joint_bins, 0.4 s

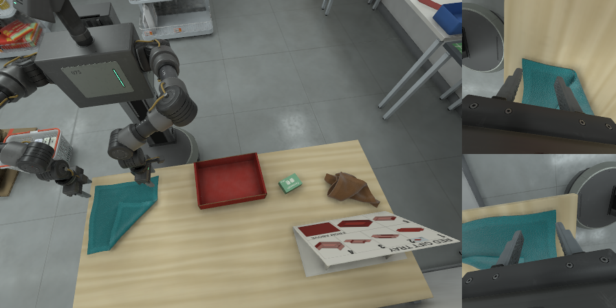R joints 104 20 -114 106 -68 8 81, 500 -152 79, 0 0 -100, -100 -7 0, 57. L joints 105 16 -115 105 -67 9 85, 498 128 79, 0 1 -100, 100 -5 0, 57. Torso joints 681. Base. Camera 904 444 995, -45 5 -89, 16 99 -2

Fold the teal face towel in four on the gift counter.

117 127 125 121 132 120 133 132 117 124 126 121 132 120 136 132 128 128 128 128
